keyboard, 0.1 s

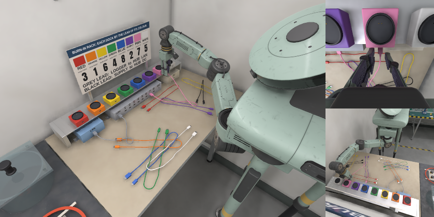R 20 619 1045, 0 100 0, 66 0 75, 27. Base. Camera 1582, 0 67 74, 100 1 0

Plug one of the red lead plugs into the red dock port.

> d2 r10 s2
